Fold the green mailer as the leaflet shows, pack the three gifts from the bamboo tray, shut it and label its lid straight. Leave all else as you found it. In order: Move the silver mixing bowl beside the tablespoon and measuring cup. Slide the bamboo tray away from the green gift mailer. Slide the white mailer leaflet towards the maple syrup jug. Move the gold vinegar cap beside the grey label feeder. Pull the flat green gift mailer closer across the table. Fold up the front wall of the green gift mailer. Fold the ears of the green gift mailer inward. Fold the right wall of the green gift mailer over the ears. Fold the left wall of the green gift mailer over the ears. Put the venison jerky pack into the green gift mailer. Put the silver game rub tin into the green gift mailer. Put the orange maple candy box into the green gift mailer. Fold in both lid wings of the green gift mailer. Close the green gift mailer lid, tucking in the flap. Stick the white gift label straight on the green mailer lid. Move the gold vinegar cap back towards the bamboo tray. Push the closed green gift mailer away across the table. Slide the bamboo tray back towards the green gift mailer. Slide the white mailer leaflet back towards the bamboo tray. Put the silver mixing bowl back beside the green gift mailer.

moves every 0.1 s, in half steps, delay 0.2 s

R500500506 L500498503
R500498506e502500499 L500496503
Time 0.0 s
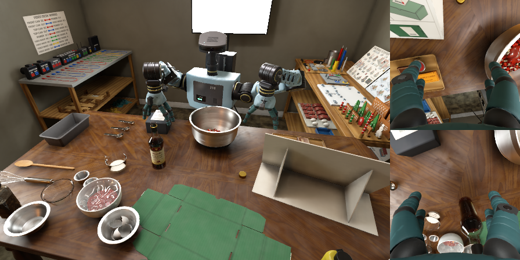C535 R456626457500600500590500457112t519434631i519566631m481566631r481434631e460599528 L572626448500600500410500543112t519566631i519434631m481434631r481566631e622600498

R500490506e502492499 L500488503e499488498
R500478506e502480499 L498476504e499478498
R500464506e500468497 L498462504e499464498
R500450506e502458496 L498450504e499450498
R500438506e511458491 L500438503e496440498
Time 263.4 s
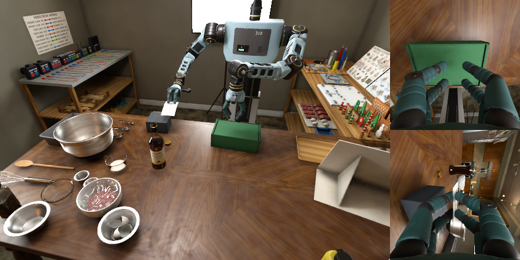C535 R472638516483526405495403474000t519495631i519506629m481505629r481494631e491598639 L544629466501600499404501528024t519520631i519480631m481480631r481520631e613583500

R666494433503508500500e503580414
R666494431503506500500e545602410
R665494429503504500500e581610413
R663494433502502499500e609604419
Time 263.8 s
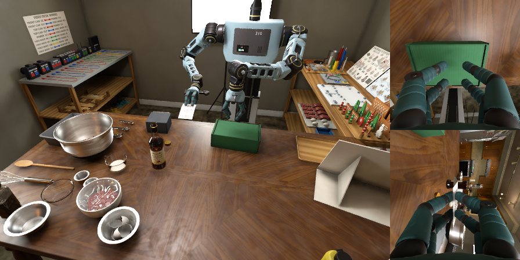C535 R494637507478525406494403476000t519495631i519506629m481505629r481494631e487603630 L545629467500600499404501528024t519520631i519480631m481480631r481520631e613583500

R657496438500502500500e617586425
R651498446e617568431
R645500451 L503498503
R641502457
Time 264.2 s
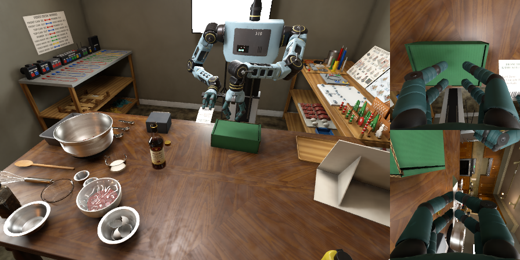C535 R520637496474526407493403475000t519495631i519506629m481505629r481494631e506622616 L545629466500600499404501528024t519520631i519480631m481480631r481520631e613583500

R636504459
R627504464
R592502475
hold
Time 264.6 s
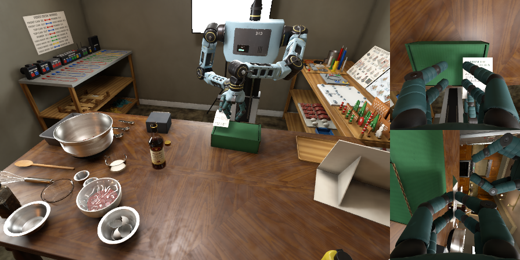C535 R539638490474526407493403475000t519495631i519506629m481505629r481494631e518627609 L545629466500600499404501528024t519520631i519480631m481480631r481520631e613583500

hold
hold
hold
R501500502
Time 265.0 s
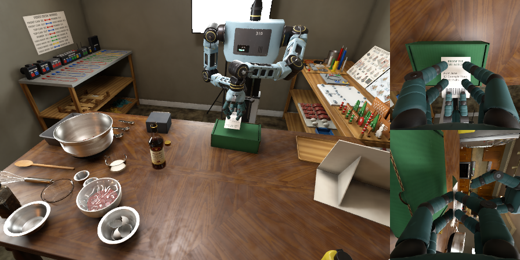C535 R550638486474526407494403475000t519495631i519506629m481505629r481494631e525628604 L545629466500600499404500528024t519520631i519480631m481480631r481520631e613583500

R500502497t500512493i500491496m500491496r500518489
R496510483
R491516471 L501504502
R492522472 L501526502
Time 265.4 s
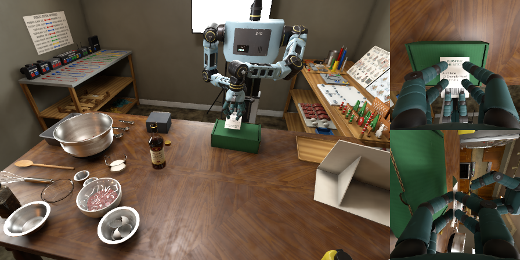C535 R550638486475526407494403475000t519495631i519506629m481505629r481494631e526628604 L545629466500600499404501528024t519520631i519480631m481480631r481520631e613583500

R495524481 L501550502500498500500
R499524496 L501568502
R501522504 L501576504
R503522510 L501578504500498500500
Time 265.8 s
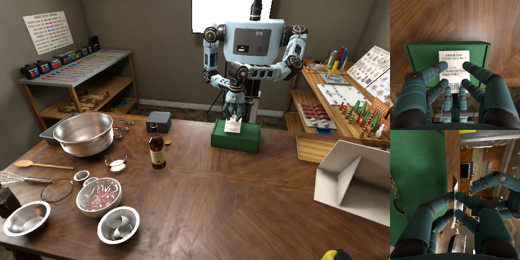C535 R549641482475526407493403475000t519496630i519507630m481506629r481494631e526628600 L545632466500600500404501528024t519520631i519480631m481480631r481520631e613584501

R503522513 L501578504500496500500
L501564502
L501550502498498501500
L501538502
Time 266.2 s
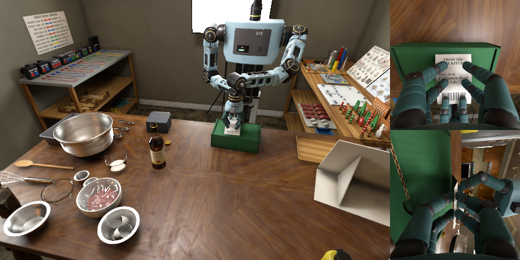C535 R549645483475526407493403475000t519496630i519507630m481506629r481494631e525628601 L545644467501600500404501527024t519520631i519480631m481480631r481520631e612588503

L503532503
L501522502
hold
Lt500500501
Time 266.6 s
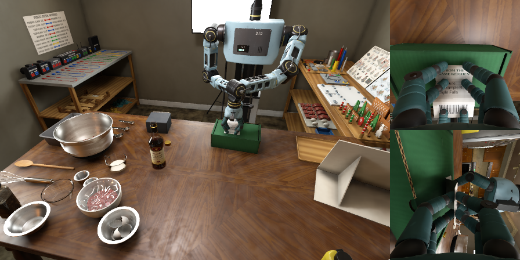C535 R550646484475526407494403475000t519496630i519507630m481506630r481495630e525628601 L545650466500600499403501526024t519520630i519480631m481480631r481520631e611590504

L503520500i500501500m500502500r500499500
Lt500497499i500506498m500507498r500494498
Lt500495498i500511497m500512496r500490497
Rt500508496i500492497m500493497r500512493 Lt500495499i500509498m500510497
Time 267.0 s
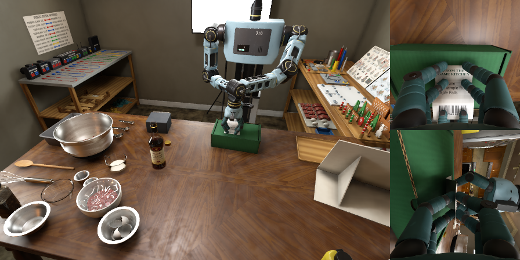C535 R550646484475526407494403475000t519496630i519507630m481507630r481495630e525628601 L544650467500600499403500526024t519519630i519479631m481480631r481519631e610590505

Rt500502499i500498499m500498499r500504498 Lt500495499i500508498m500510497r500493498
Rt500499500i500501500m500501500r500499500 Li500504499m500504499r500497499
Rt500496500i500503500m500503500r500496500 Lt500498501i500500501m500499501r500501501
Rt500493500i500505500m500505500r500493500 Lt500500502i500497502m500496502r500504502
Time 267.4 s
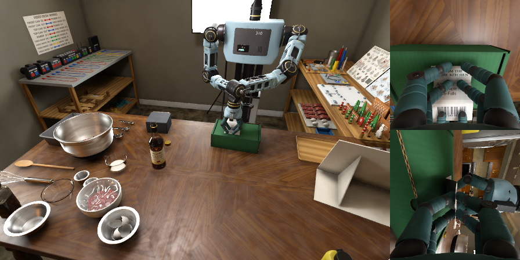C535 R550646484475526407493403475000t519496630i519508630m481507630r481495630e525628601 L544651467499600499404499526012t518517629i519488628m481489628r481510628e611591505

Rt500489500i500509500m500509500r500489500 Lt500501502i500495502m500494502r500506502
Rt500488501i500505501m500506501r500487501 Li500494502m500494502r500506502
Rt500490501m500503501r500487501 Lt500502502i500494502m500494502
Rt500493501r500487501 Li500494502r500505502
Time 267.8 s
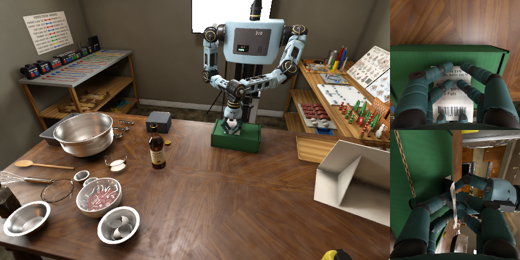C535 R549645484475526407493403475007t519490630i519513630m481512630r481493630e525628601 L544651467499600498404499526011t518516629i519489628m481489629r481512629e611591505

Rr500487501
R503508503t500502499i500497499m500497499r500501500 Lm500495501r500505501
R505506519t500508498i500492497m500491497r500508498 Lt500502501
R511500538t500512496i500486494m500486494r500514495 Li500495502
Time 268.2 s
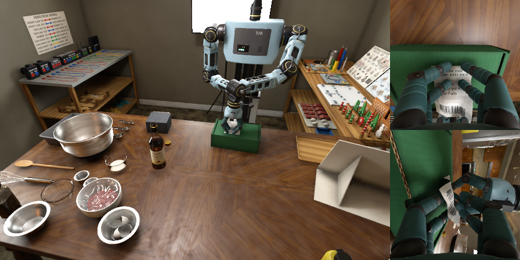C535 R549645484475526407494404474018t518481631i519515631m481515631r481488630e526628601 L544651467499600498403499526014t518517629i519486629m481486629r481514630e611591505

R512490558
R509476573t500506499i500494498m500494498r500509496 L507512502
R496468592t500500501i500500501m500500501r500510495 L508494506
R475462594t500499501i500503502m500502501r500504498 L510476518t500501501i500497501m500499501r500501501
